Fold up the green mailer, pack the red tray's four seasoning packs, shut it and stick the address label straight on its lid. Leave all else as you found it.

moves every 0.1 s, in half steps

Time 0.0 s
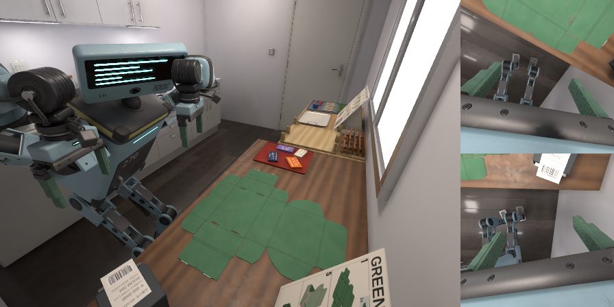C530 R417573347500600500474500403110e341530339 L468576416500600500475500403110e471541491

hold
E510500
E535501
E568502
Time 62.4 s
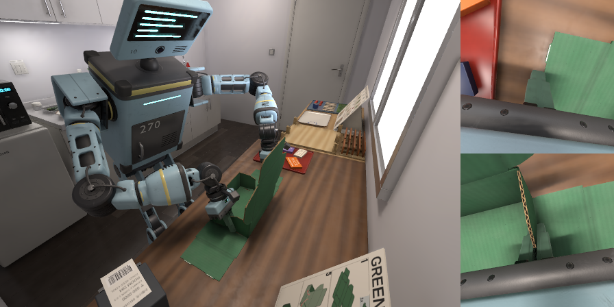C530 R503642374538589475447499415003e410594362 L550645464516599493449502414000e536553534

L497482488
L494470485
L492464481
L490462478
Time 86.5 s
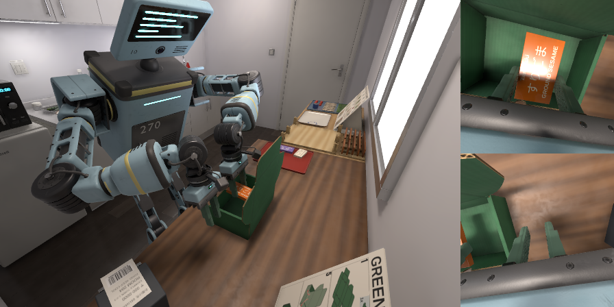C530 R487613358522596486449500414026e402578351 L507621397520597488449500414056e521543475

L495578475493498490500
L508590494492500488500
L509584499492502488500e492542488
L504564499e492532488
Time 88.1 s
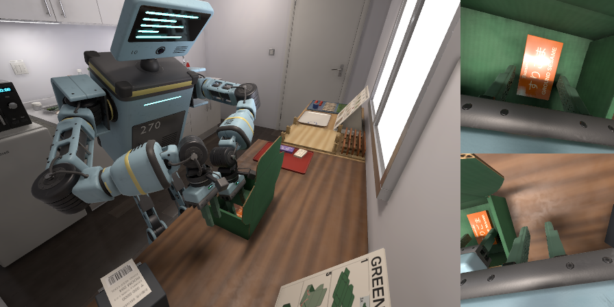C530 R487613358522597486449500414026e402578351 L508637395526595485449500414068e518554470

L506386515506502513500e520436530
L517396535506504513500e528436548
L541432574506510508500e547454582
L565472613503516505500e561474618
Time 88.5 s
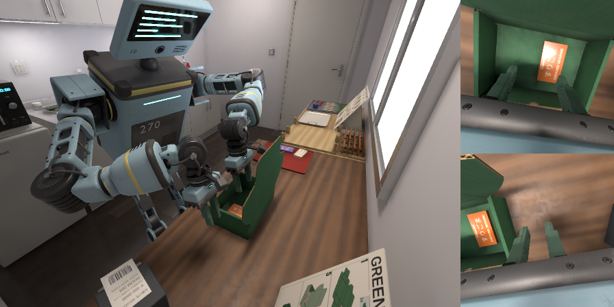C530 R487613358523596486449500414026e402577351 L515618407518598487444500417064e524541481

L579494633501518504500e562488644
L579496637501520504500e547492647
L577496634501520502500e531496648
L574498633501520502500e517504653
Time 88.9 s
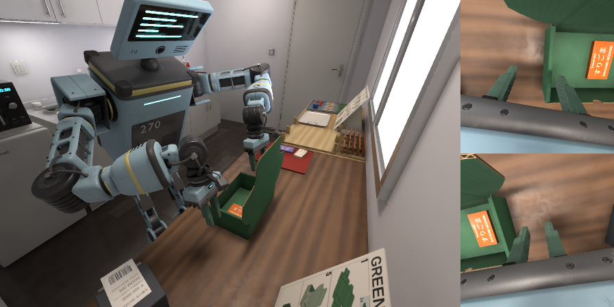C530 R487613358522596486449500414026e402578351 L532617437515598485432499427064e535539513

L569508637498534501500e503516663
L566514635496552501500e487528664
L557516626494558499500e473530647
L548520615493556497500e464530624
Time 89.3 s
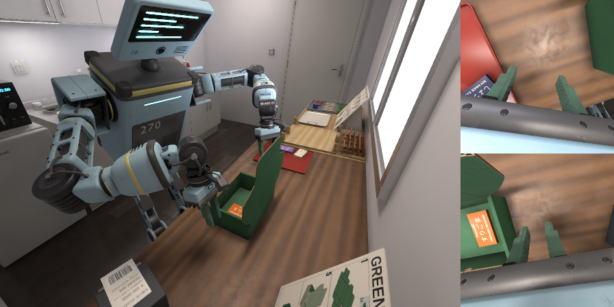C530 R487612358522596486449500414026e402578351 L546619466508597476410497457064e533545549

L544518606493554497500
L542522607493554497500
L542516604493554497500
L542518604495554496500
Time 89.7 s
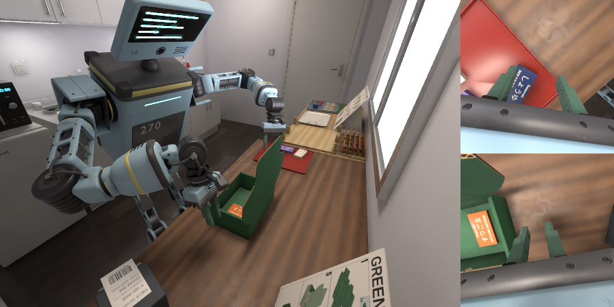C530 R487613358522596486449500414026e402578351 L555624489499595470400498496064e523552570

L542518604493554497500
L538516590493546497500
L520510550496526498500
L506504513
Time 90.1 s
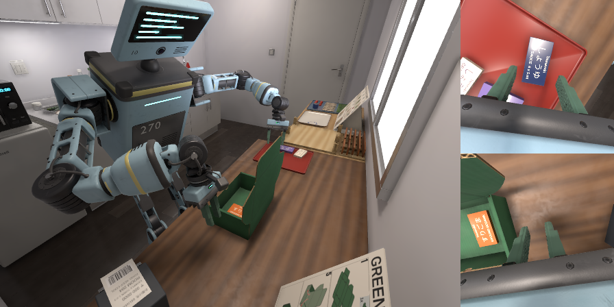C530 R487613358522596486449500414026e402578351 L561626505492594467403500523064e516555579

hold
hold
hold
L499528496e507494493
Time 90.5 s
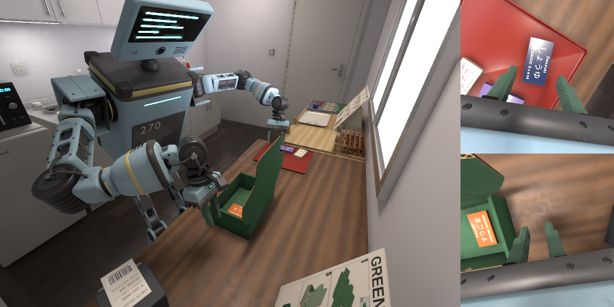C530 R487613358522597486449500414026e402578351 L562627505493594468403500523064e517555578

L498554489
L498560487502498499500
L497554488
L495542486
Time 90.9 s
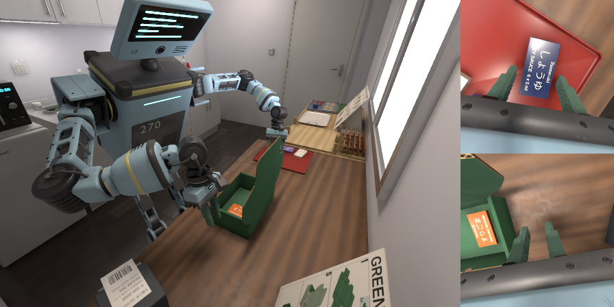C530 R487613358522597486449500414026e402578351 L561640502493595469402500522064e520555574

L497534488
L497518492
hold
L500500500
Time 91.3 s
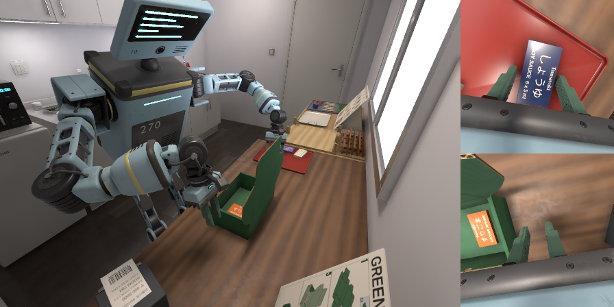C530 R487613358522597486449500414026e402578351 L560643500493595468402500522064e522556572

L500500500500500500460
L500500500500500500460
L500500500500500500460
L500500500500500500490
L500500500500500500490
L500500500500500500490
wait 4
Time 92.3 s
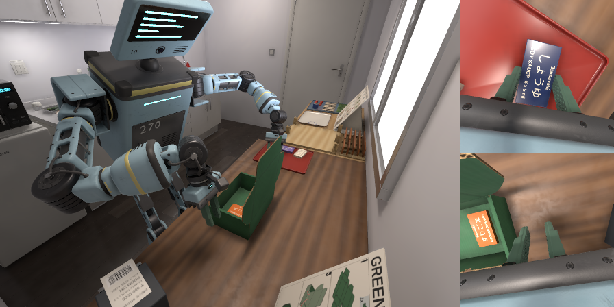C530 R487613358522597486449500414026e402578351 L560643500493595468402500522051e522556572

L497454492500498500500
L491412480501492502500
L479422449504474502500
L466454419507456503500
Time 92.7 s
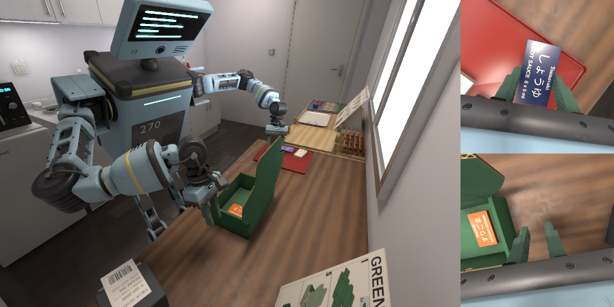C530 R487613358522596486449500414026e402578351 L558630495495595469401499512051e521554573

L463468404507448503500
L461472401507448503500e540474434
L457474401507446503500e543468417
L455472400507444503500
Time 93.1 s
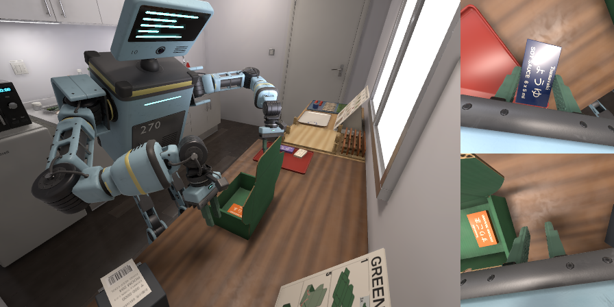C530 R487613358522597486449500414026e402578351 L549623473505596474404498472051e529548559

L456472397507444503500
L454472391507444503500
L447480384506444501500e522472359
L442486380504450499500e508472349
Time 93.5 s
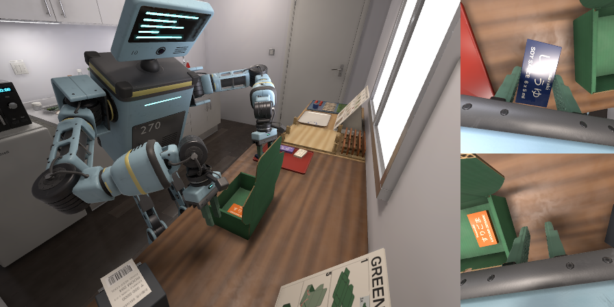C530 R487613358522597486449500414026e402578351 L538618448513598483424498435051e536542531

L439492379502460499500e495482355
L437502383499470498500e483498359
L436510386498474497500e472506364
L444520398497476495500e465512378
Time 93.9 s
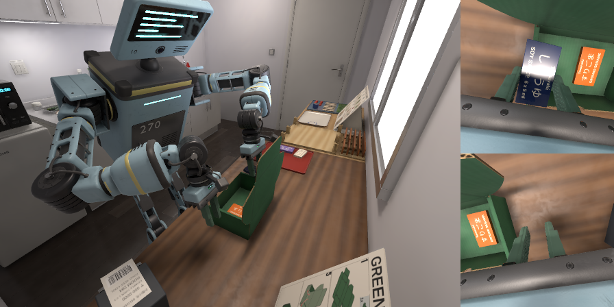C530 R487613358522597486449500414026e402578351 L525618422518598488443500418051e533540500

L468552432495486493500
L494580470492496488500
L507594493491500487500
L509586499493500490500e495546482
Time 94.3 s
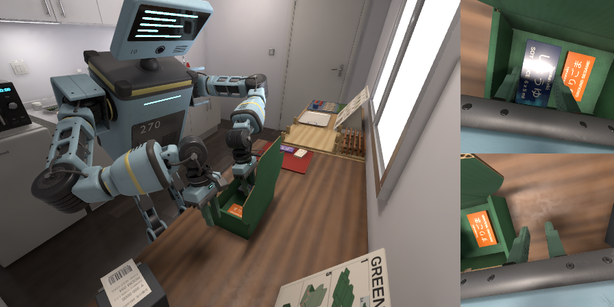C530 R487613358522597486449500414026e402578351 L521633412526596485449500414051e529549487

L504566499495500493500e495534486
L503542501e497524492
L501522502
hold
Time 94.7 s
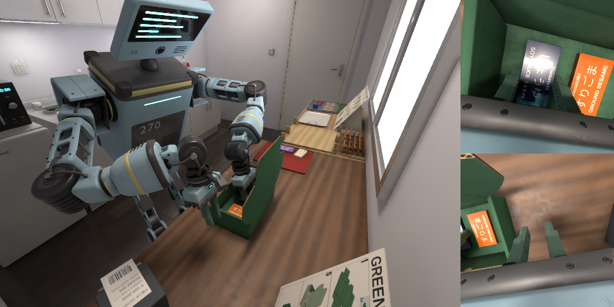C530 R487613358522596486449500414026e402578351 L521643412528594483449500414051e528555485

hold
hold
L501504502503500501512
hold
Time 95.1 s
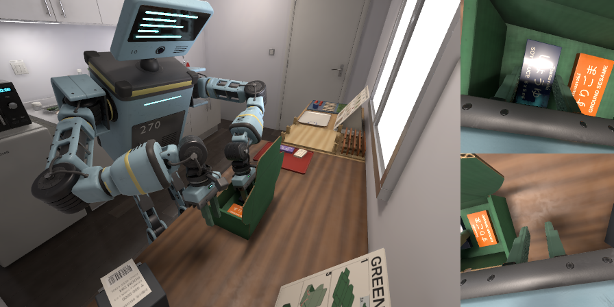C530 R487613358522597486449500414026e402578351 L521644412528595483449500414057e528555485

hold
L501500502500500500500
L501492502
L498450501503500505500
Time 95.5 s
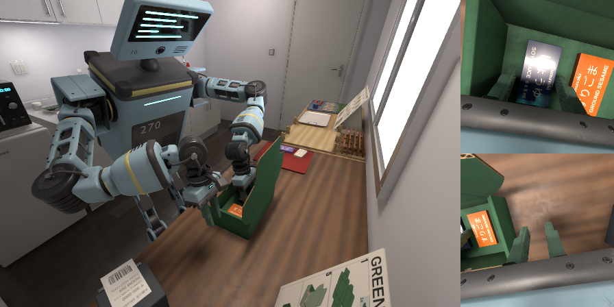C530 R487613358522597486449500414026e402578351 L521642412527595484449500414063e528555485

L499404503507500510488
L503386512506498513500e509432530
L511398531506492513500
L534432571506482508500
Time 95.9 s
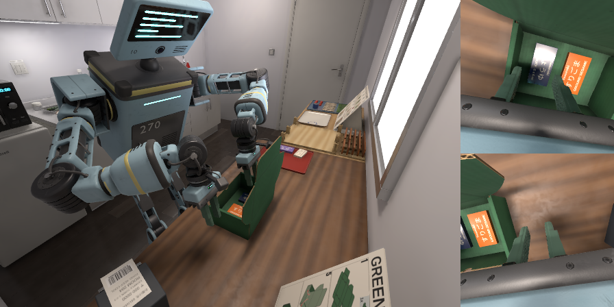C530 R487613358522596486449500414026e402578351 L523619417520597489453500412051e530542492

L556470614505472504500e528476602
L570490631504468502500e525484618
L575496630504464502500e518494621
L585502624503456498500e510506610
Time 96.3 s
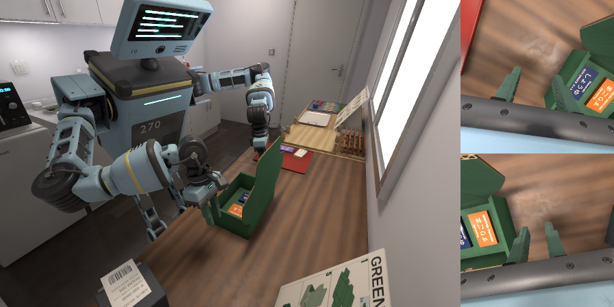C530 R487613358523596486449500414026e402577351 L539617445520598497477501403051e535539517

L595510614504446495500e503510593
L603516609503440493500e498512579
L606516602502440492500e495510564
L606520602502440492500e495514552
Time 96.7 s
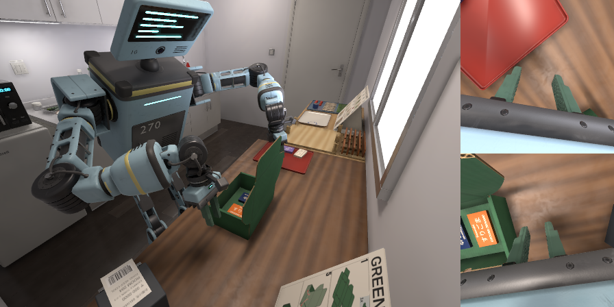C530 R487613358522596486449500414026e402578351 L562620469524597508522503403051e535541535

L608518601502442492500e495518542
L606520602503442493500e495518532
L606520602503440493500e498520518
L606518602502440492500e502520503
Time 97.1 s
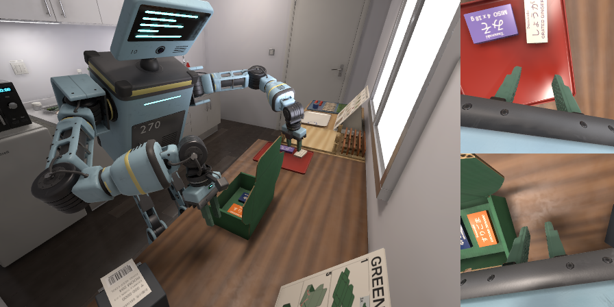C530 R487613358522597486449500414026e402578351 L586625493522595521564502423051e535546542

L598518593502446492500e503518493
L560508556501466494500
L520502518
hold
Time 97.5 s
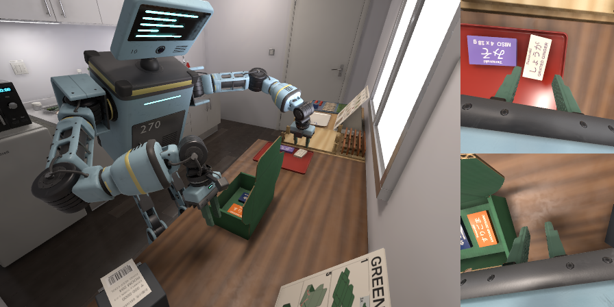C530 R487613358522597486449500414026e402578351 L597627503520595526578500438051e535548541

L498500497
hold
hold
L508538512500500500504
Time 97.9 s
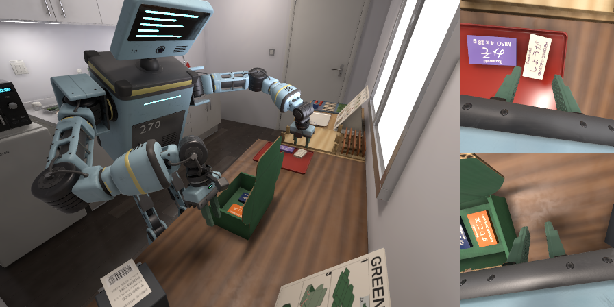C530 R487613358522596486449500414026e402578351 L597627503520595525578500438051e535548541

L515572521
L517576525
L515556519
L507530510
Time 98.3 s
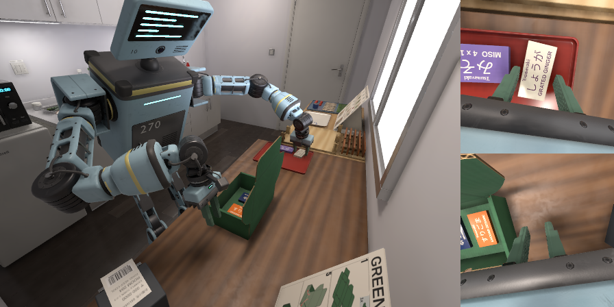C530 R487613358522597486449500414026e402578351 L600642508520595526578501438055e536556539

hold
hold
L500498500500500500460
L501500502500500500460
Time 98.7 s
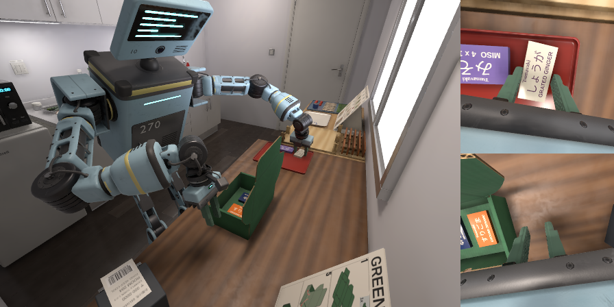C530 R487613358522596486449500414026e402578351 L600642508520595526578500438044e536556539

L500500500500500500460
L500500500500500500490
L500500500500500500490
L500500500500500500490
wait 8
L495454496e497472514
L484414484500504500500e495452525
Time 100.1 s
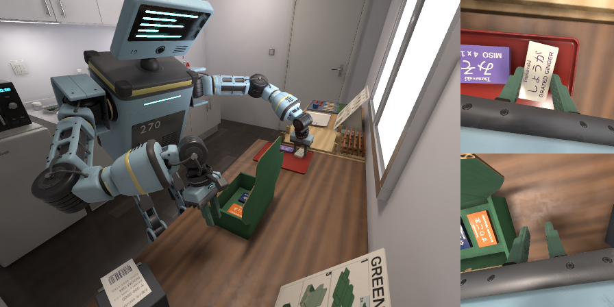C530 R487613358522597486449500414026e402578351 L599639508520595526578500438044e535554540

L449422450499526503500e494454526
L413454416499548506500e494466519
L399470399500556507500
L396476394500556507500
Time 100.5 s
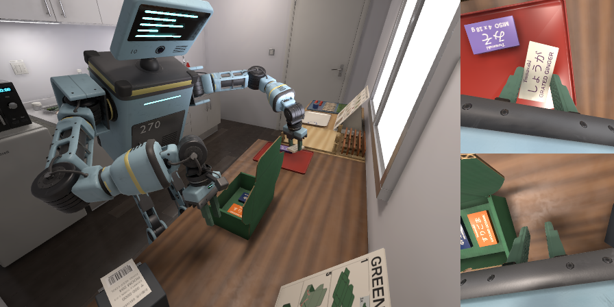C530 R487613358522596486449500414026e402577351 L583626492524595518556502417044e534546544

L393480394498556508500e505484472
L393478394498558508500e506478462
L392478395498558508500e507482449
L393476394498556508500e506480438
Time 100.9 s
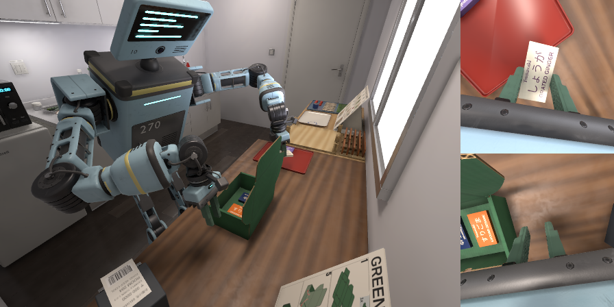C530 R487612358522596486449500414026e402578351 L560621468525597507515503401044e535542536

L395480393498556508500e505484429
L398482390498554508500e501484417
L407488389499544506500
L418494391498530501500
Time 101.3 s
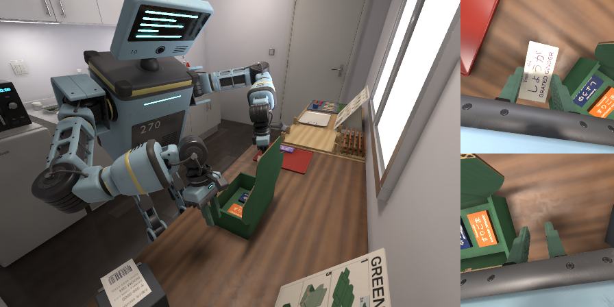C530 R487613358522597486449500414026e402578351 L537617444521598497476502403044e536539518

L428498392498522501500e484498395
L434502390497520499500e476504390
L438502388497518499500e469510395
L436504386497518499500e462512398
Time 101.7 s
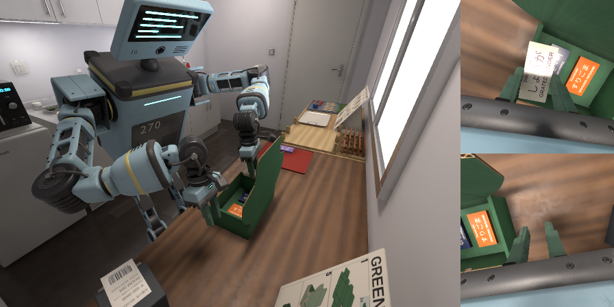C530 R487613358522597486449500414026e402578351 L522617419520598493461501408044e530540494

L436504386497518499500e453514399
L442510394496518498500e450522406
L461538422495514493500e459530429
L486568454492508488500e473536458
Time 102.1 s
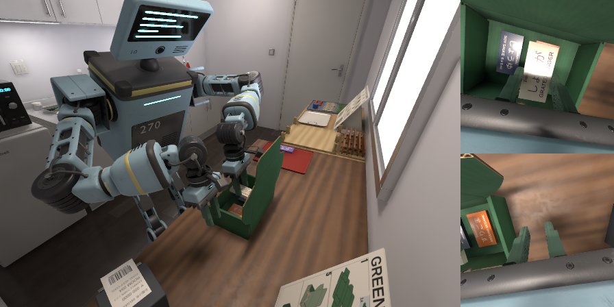C530 R487613358522597486449500414026e402578351 L510621397521597489450501413044e520544474

L501582477489502488500e486542476
L507580493492500488500e491542487
L507564500494500492500e495534493
L504538499
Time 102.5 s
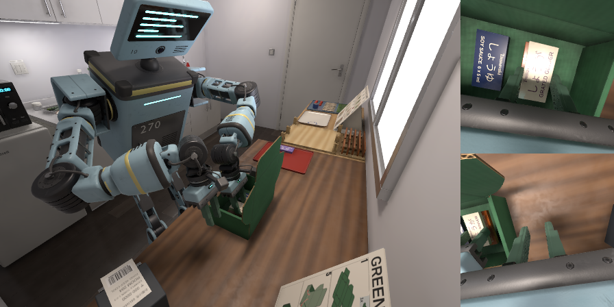C530 R487613358522596486449500414026e402578351 L510637394528595483449500414044e517553469

L501522502500500500500
hold
hold
hold
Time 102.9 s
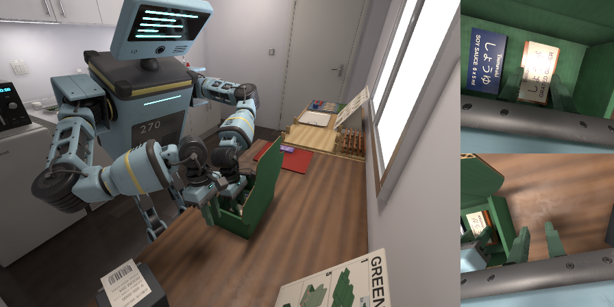C530 R487613358522596486449500414026e402578351 L510639394528595483449500414044e517554469

L501504502500500500512
hold
hold
hold
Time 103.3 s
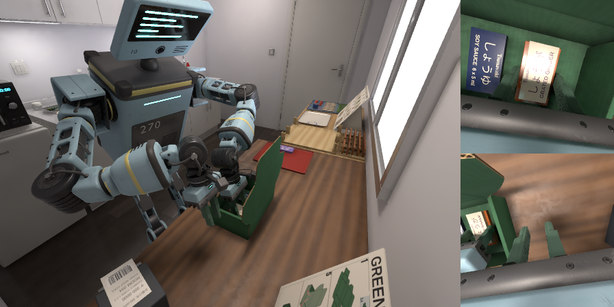C530 R487613358522597486449500414026e402578351 L510640394528595483449500414056e517555469

L501472502502500503500
L499422503507500510500
L505398518507500514515e519442528
L521410549506500513500
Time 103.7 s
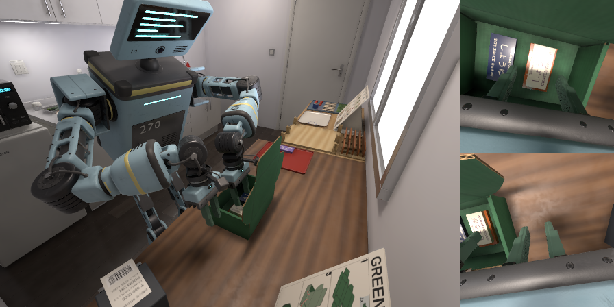C530 R487613358522596486449500414026e402578351 L511624397521597487449500414070e520547473

L543436584506500508500
L562470615e558468613
L570490631502498503500e554476628
L572494637
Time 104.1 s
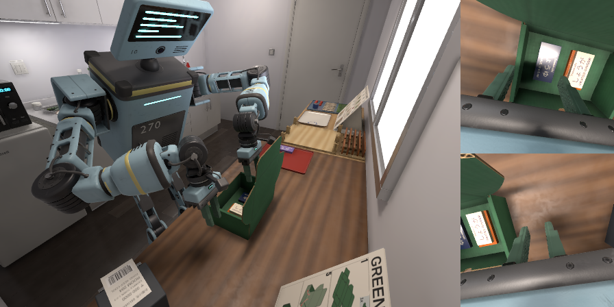C530 R487613358522597486449500414026e402578351 L525617422518598489449500414071e531540496

L572494637
L571502638e520504646
L569504637e505504642
L567510636499498498500e492510644
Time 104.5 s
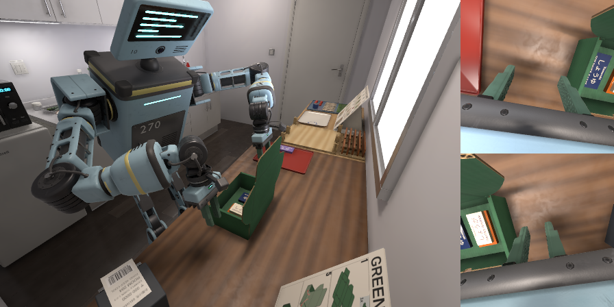C530 R487613358522597486449500414026e402578351 L541617453519598489449500414071e536540528

L566514635498498497500
L566518635499500496500
L566520635498500494500
L567518633497498495500
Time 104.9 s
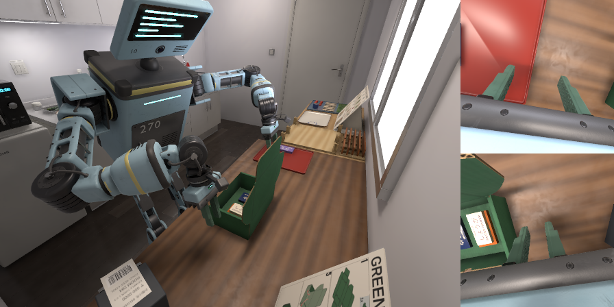C530 R487613358522597486449500414026e402577351 L555621483523596487450500413071e529546559

L567518636497498495500
L566518635498498494500
L564518633498498494500
L567518633497498495500
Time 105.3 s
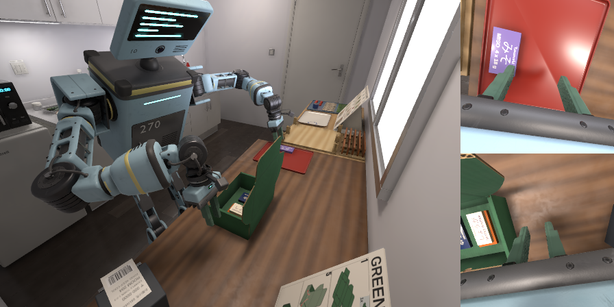C530 R487613358522596486449500414026e402577351 L570625513527595485451500413071e514554581

L551514603497500495500
L523506547
L506500508
L501500497
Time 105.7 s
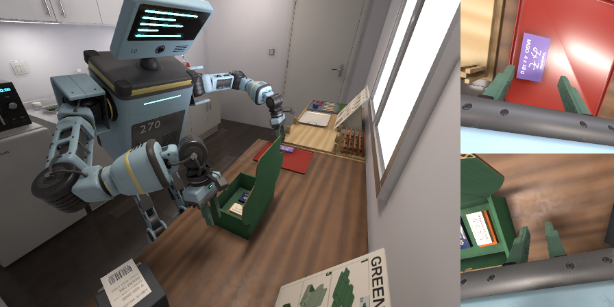C530 R487613358522597486449500414026e402577351 L575626523528595484451500413071e508556587

hold
hold
L516538501500498500496
L530574501
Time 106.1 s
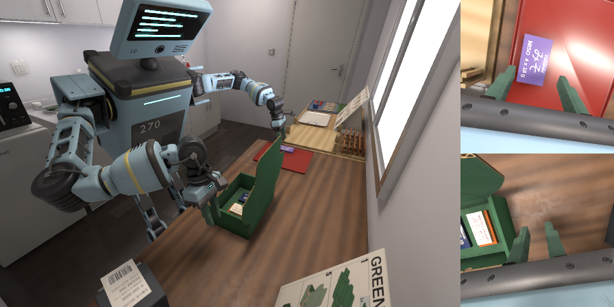C530 R487613358522596486449500414026e402577351 L577632523528595484452500412067e510556585

L532576497
L524556493
L511530495
hold
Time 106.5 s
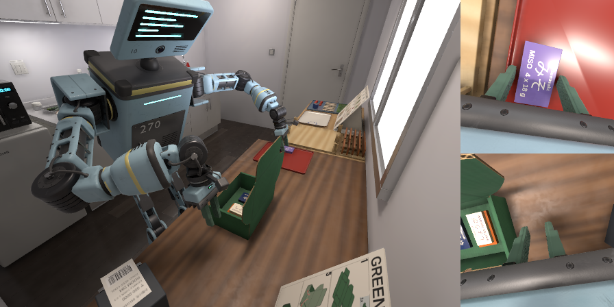C530 R487613358522597486449500414026e402577351 L581642522528595484452500413067e516556579

hold
L500500500500498500460
L503500501500498500460
L500500500500500500460
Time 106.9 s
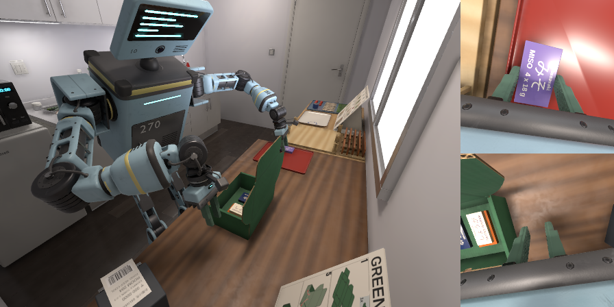C530 R487613358522597486449500414026e402577351 L582642523528595484452500412056e516556579

L500500500500500500490
L500500500500500500490
L500500500500500500490
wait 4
L494452492
L486410476
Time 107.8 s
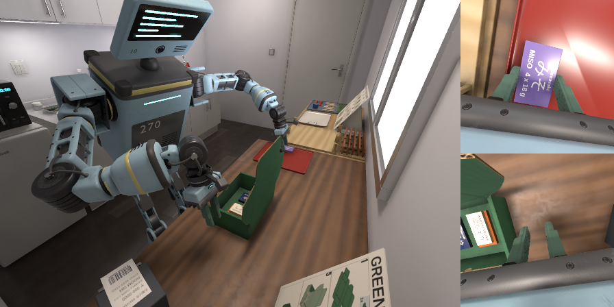C530 R487613358522597486449500414026e402578351 L581638522529595484452500412055e515556580

L461422432502502503500
L435454387505502507500
L424470365506502505500
L422474365503502505500e556476425
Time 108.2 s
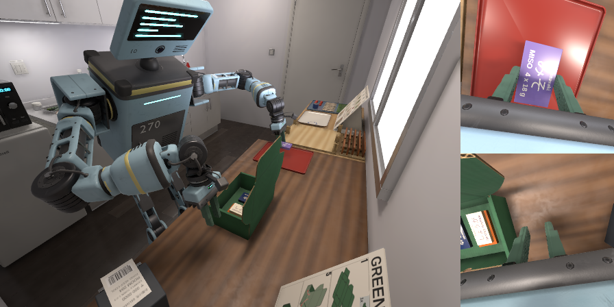C530 R487613358522597486449500414026e402577351 L569626500526596487451501413055e520554574

L422476365502502506500e558470407
L423474366503502505500e556474394
L420476366503502505500e549474381
L423476366503500505500e540474368
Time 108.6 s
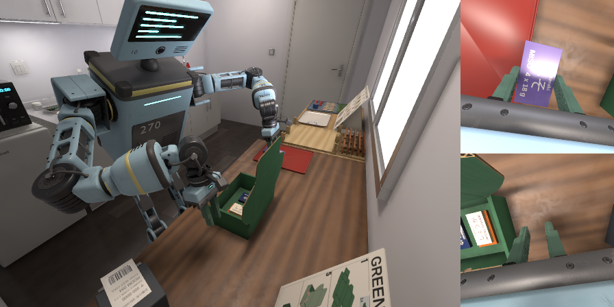C530 R487613358522597486449500414026e402578351 L551621470522597488450501413055e532547551

L422476365502502506500e529474361
L422484369502502506500e516482361
L428490374e504490364
L434498378e493498369
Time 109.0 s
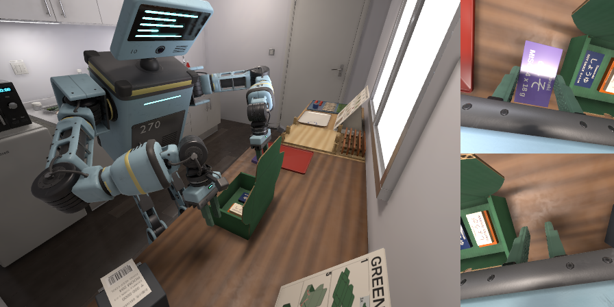C530 R487613358522597486449500414026e402578351 L534617441518598490450500413055e536543520

L435502380499502498500e483502376
L438508385498502497500e473508380
L455534410495500493500e473522404
L475562439493500490500e479536434
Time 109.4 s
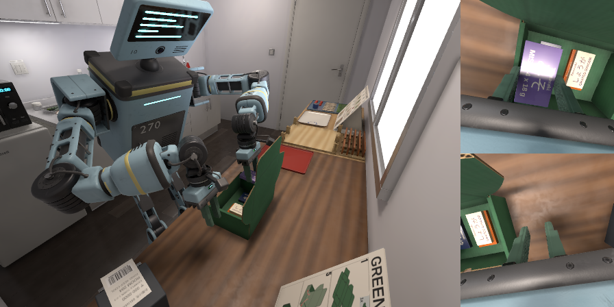C530 R487613358522597486449500414026e402578351 L521620416520597489450501414055e531545494

L496580469491502487500e488542465
L505586489491502487500e494544485
L506568498493500493500e498536494
L504546502
